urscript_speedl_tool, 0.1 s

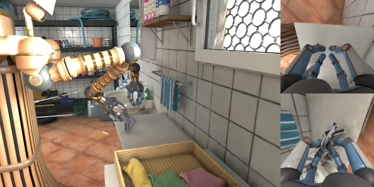R -115 496 1301, 73 66 20, -63 53 56, 18, tips 0 -20 176, 22 3 176, 2 18 175, -20 -3 176. L -43 479 1530, 0 100 0, 46 0 89, 23, tips 0 21 179, 21 0 179, -1 -21 179, -21 0 179. Base. Camera 611, 0 25 97, 100 1 0

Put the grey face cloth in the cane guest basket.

speedl(in_tool([-0.042, -0.130, 0.034, -0.06, 0.04, 0.01]), a=5) # right
rq_move(252) # right
set_thumb([0.000, 0.000, 0.000]) # right
set_index([0.000, 0.000, 0.000]) # right
set_middle([0.000, 0.000, 0.000]) # right
set_ring([0.000, 0.000, 0.000]) # right
speedl(in_tool([0.000, 0.000, 0.000, 0.00, 0.00, 0.00]), a=5) # left
rq_move(225) # left
set_thumb([0.000, 0.000, 0.000]) # left
set_index([0.000, 0.000, 0.000]) # left
set_middle([0.000, 0.000, 0.000]) # left
set_ring([0.000, 0.000, 0.000]) # left
set_base([0.000, 0.000, 0.00])
